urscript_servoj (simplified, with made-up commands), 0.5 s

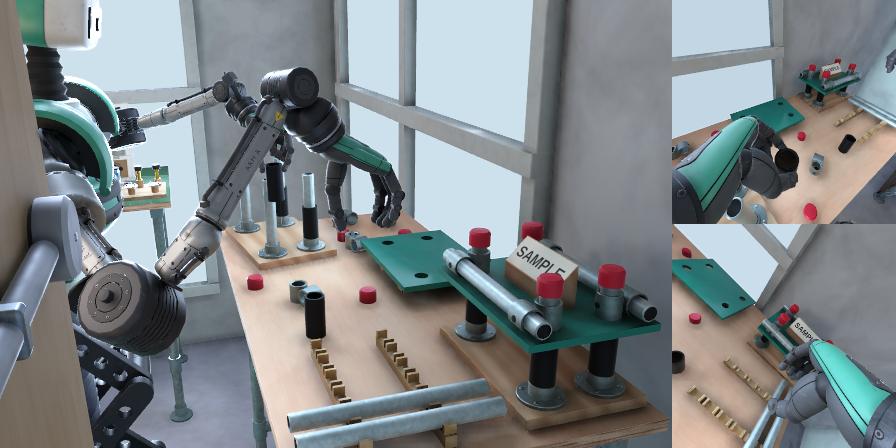R joints 37 56 4 115 63 -101 13, 463 -350 282, 0 0 -100, 99 16 0, 44, tips 15 18 125, 21 77 126, 3 76 126, -13 77 122, -28 79 109. L joints 50 71 -34 122 96 -58 38, 437 142 255, -17 -58 -80, -96 29 -1, 19, tips 14 -22 124, 15 -67 125, 7 -45 63, -10 -42 56, -22 -42 51. Torso joints 294. Base. Camera 183 -1182 566, 27 91 -32, 96 -29 -3
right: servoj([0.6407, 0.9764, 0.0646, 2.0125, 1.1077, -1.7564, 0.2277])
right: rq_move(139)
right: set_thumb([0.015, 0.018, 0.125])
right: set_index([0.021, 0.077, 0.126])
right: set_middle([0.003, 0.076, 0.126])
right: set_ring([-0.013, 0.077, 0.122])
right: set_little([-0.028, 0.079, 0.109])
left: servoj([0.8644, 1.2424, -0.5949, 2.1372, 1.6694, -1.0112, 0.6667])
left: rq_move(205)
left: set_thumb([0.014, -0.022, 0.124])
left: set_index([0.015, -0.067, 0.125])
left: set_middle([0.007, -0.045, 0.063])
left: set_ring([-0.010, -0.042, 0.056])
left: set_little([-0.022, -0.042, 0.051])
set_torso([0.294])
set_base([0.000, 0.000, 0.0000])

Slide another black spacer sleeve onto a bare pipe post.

right: rq_move(138)
right: set_thumb([0.015, 0.017, 0.125])
right: set_ring([-0.013, 0.076, 0.122])
left: servoj([0.8005, 1.4253, -0.4553, 1.9821, 1.9899, -1.0779, 0.3748])
left: rq_move(245)
left: set_thumb([0.017, -0.053, 0.114])
left: set_index([0.021, -0.038, 0.113])
left: set_ring([-0.011, -0.042, 0.056])
set_base([0.000, 0.000, -0.0004])
